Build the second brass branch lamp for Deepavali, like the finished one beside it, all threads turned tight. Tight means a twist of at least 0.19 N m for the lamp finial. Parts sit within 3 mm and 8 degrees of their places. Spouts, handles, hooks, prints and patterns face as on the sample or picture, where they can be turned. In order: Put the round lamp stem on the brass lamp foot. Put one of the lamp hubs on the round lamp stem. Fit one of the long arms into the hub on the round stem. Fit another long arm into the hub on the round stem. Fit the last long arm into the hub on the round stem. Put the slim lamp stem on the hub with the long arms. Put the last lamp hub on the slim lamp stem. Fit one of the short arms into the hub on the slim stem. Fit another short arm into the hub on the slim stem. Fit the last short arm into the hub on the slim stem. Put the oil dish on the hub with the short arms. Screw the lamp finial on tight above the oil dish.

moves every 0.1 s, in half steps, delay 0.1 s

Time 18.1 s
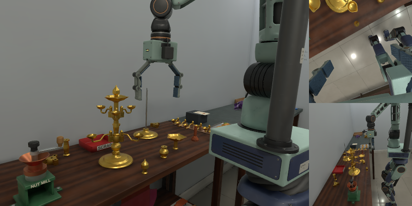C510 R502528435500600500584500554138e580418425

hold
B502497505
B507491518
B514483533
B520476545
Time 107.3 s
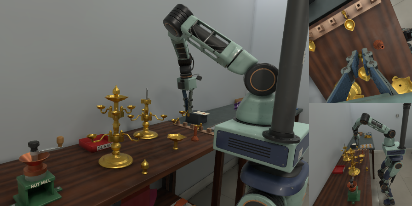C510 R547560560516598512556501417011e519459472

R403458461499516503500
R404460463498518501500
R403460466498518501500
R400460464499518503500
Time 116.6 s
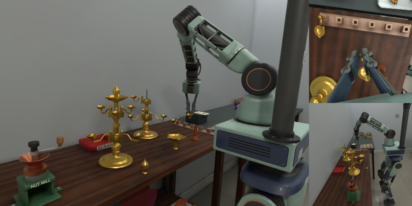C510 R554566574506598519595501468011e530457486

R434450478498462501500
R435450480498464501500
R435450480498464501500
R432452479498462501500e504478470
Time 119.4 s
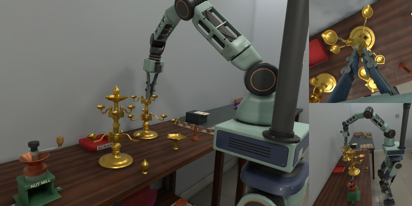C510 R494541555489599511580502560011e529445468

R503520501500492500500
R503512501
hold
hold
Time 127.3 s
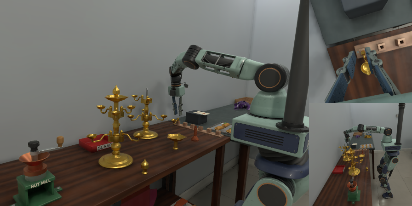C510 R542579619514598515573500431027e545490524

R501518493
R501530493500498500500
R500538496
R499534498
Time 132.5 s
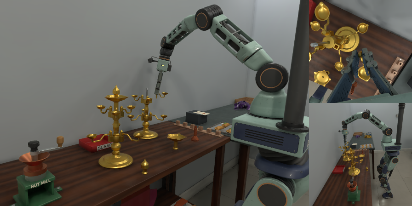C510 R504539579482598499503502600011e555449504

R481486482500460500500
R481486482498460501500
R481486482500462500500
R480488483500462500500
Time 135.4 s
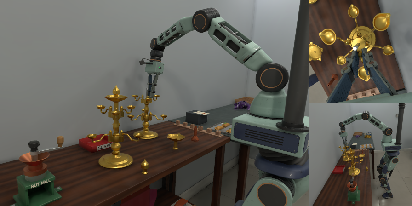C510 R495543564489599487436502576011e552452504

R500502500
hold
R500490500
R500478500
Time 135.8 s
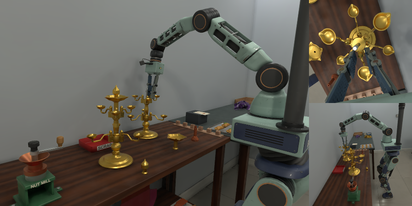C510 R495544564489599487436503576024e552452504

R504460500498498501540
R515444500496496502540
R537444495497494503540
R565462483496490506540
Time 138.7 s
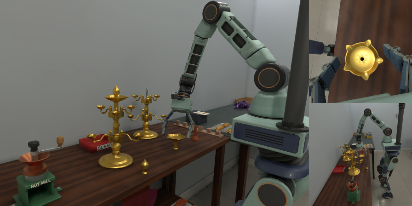C510 R528583511481588457409500542110e563444507

R500510500
hold
hold
R500500500500500500460
R500500500500500500460
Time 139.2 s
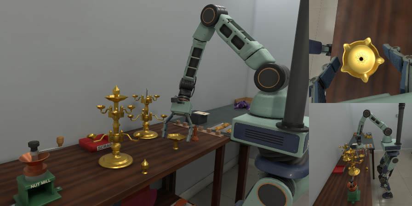C510 R528588511481588457409500542110e562446508

R500500500500500500460
R500500500500500500460
R500500500500500500460
R500500500500500500490
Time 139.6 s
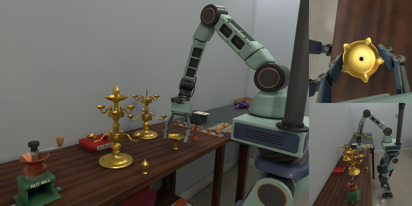C510 R528588511481588457409500542088e562446508

R500500500500500500490
R500500500500500500490
hold
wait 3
R500486500
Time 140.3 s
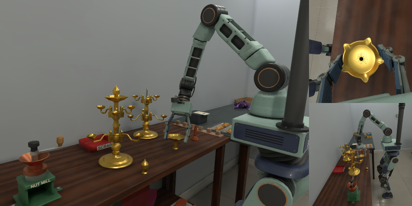C510 R528588511480588457409500542087e562446508

R501468502500502500500
R498438510500510500500
R493410520500520500500
R484398535500528500500e540448450
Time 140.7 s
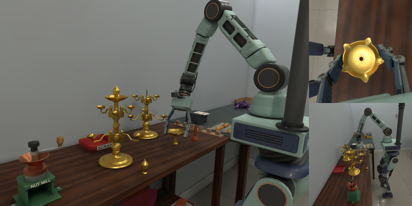C510 R527579513478588458412500547087e565442505

R478396546498534501500
R473400553498536501500
R472402557500534500500
R468404557501534502500
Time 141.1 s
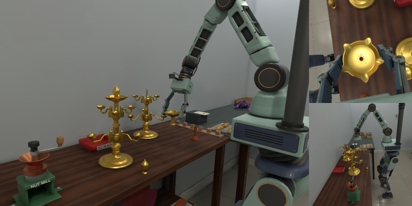C510 R522557523469588465426501567087e574432496

R466404558501536502500
R462406558498536501500
R459408557498536501500
R451410558501536502500
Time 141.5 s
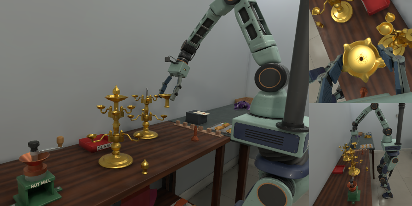C510 R515538535461588474446501584087e580428490

R449410559501536502500
R446418558501536502500e485504491
R441422560501536502500
R433434557501534502500
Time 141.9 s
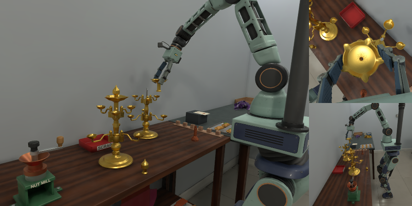C510 R505522547455588485468500595087e579427488

R433450557501532502500
R447472544501524502500
R466490528501514502500
R486496513501508502500
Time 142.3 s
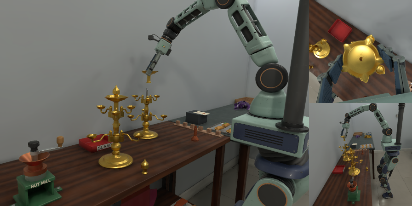C510 R490512559453588495491500600087e572431490

R497496503
hold
hold
hold
hold
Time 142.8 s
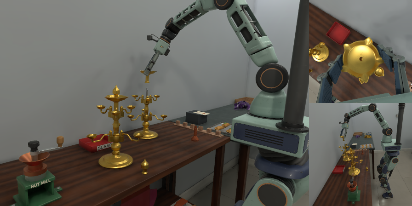C510 R489512560452588497493500600087e571432491

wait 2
R504504498
R504514498
R504522498
R502522499
R502518499
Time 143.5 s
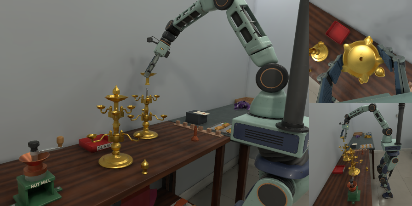C510 R489514560452588497493500600087e570432491

R502514499
R502512499
R502508499
R502504499
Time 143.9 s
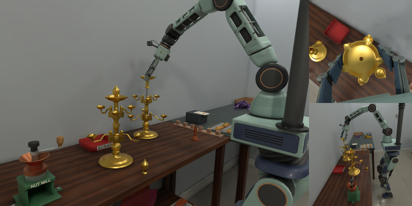C510 R489520560452588497493500600087e570433492

hold
hold
hold
R502504499
R502516499
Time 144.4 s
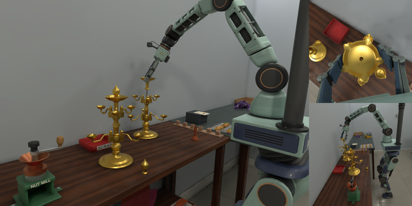C510 R489521560452588497493500600087e569433492

R502534499
R502550499
R502548499
R502536499
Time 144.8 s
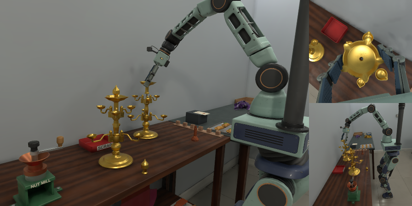C510 R489529560452588497493500600087e568434494

R501520497
R502510499
R502502499
hold
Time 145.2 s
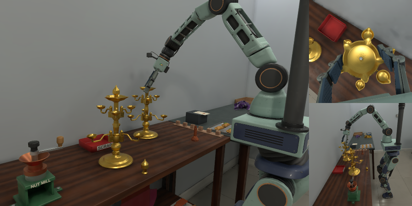C510 R489535560452588497493500600087e567436495

hold
R502502499500500500514
hold
hold
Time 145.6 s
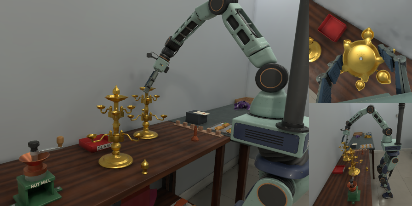C510 R489535560452588497493500600094e567436495

hold
R500492500
R500478500
R503460492501496497460e504490483
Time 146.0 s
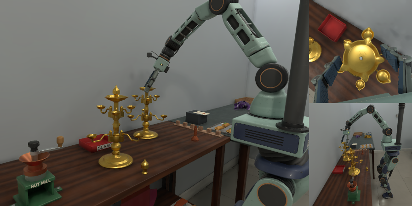C510 R489534560452588497493500600101e567436495

R505444481500490496460e509484476
R510446452501480493460e518478471
R518464420502470490460e525474463
R522488399502466490469e528474458
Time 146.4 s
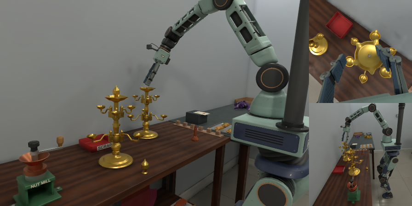C510 R491523552456590493482499598072e569432491

R521504391502466488500
R518516390503464488500
R517522388503462488500
R516526391504464489500
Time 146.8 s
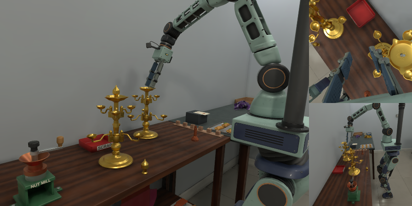C510 R495525529467593485457499590048e575427482

R516530389504464489500
R513534392506464489500
R511536393507464491500
R511538393507464491500
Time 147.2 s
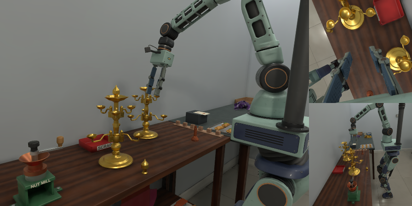C510 R498531505478596482434499575048e579424475

R512538397508466492500
R509542394508466492500
R507542395508466492500
R504544398508466492500
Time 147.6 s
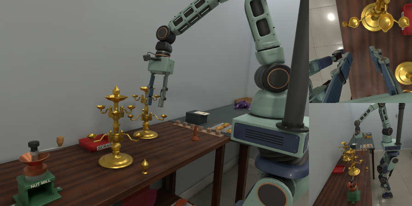C510 R500539485487598484419499559048e579424469

R503546401508466494500
R501550400509466496500e467512464
R493554403510468498500e461518460
R487564414510468498500e447528462
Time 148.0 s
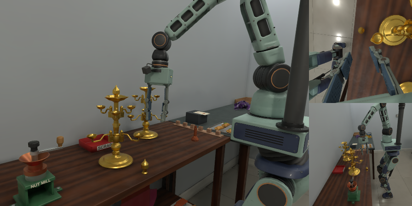C510 R501549463495599488407500536048e574425463

R479578431509466496500
R472586455508468499500
R470594485509470501500
R476582504507474501500
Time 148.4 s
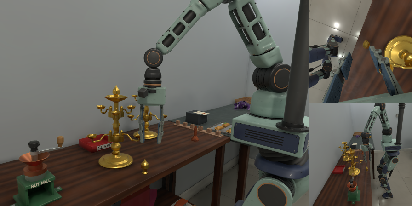C510 R496568448500600496400500509048e560433455

R483558512504482500500
R491530510503490501500
hold
R501502502
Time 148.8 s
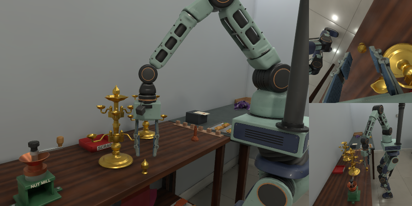C510 R493579449501600500400501497048e550441454

hold
hold
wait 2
R498500501
hold
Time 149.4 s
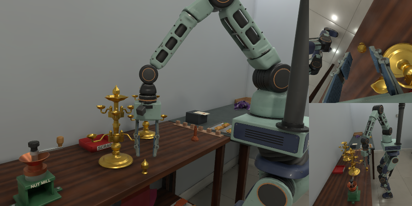C510 R493579449500600500400500497048e550441454

hold
hold
R496514502
R494532502
R496552502
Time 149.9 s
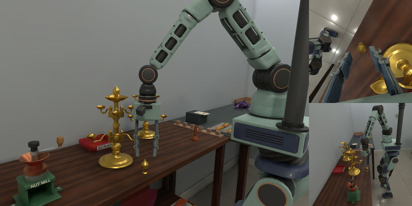C510 R493579449500600500400500497048e549442454

R498562501
R498552501
R498532501501500502500
R500514500
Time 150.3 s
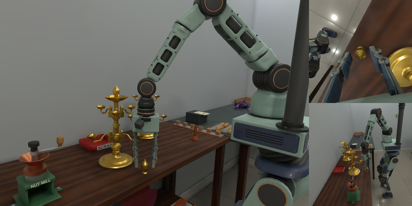C510 R492592450501600500400501497048e542449454

hold
hold
R500498500500500500460
R500498500500500500460
